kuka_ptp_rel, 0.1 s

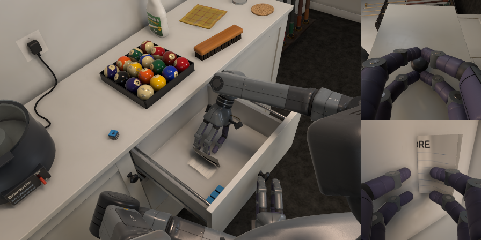R joints 75 6 -91 57 114 -78 -90, 626 132 34, -40 39 -83, -59 59 56, 29, tips 22 -24 176, 22 24 176, -22 24 176, -22 -24 176. L joints 48 31 -116 127 123 99 -81, 431 -40 82, 98 -18 0, 0 0 -100, 0, tips 22 8 175, 22 -9 176, -22 -10 176, -22 7 176. Torso joints 432. Camera -29 172 952, 66 4 -75, -5 -99 -10

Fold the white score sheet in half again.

R: PTP_REL {A1 0.60, A2 0.06, A3 -0.70, A4 0.86, A5 -0.88, A6 0.18, A7 1.16}
R: GRIP(35.8)
R: SET_thumb({thumb_x -0.1, thumb_y 1.7, thumb_z 0.2})
R: SET_index({index_x 0.0, index_y -2.3, index_z 0.0})
R: SET_middle({middle_x 0.0, middle_y -1.8, middle_z 0.1})
R: SET_ring({ring_x 0.0, ring_y 1.7, ring_z 0.1})
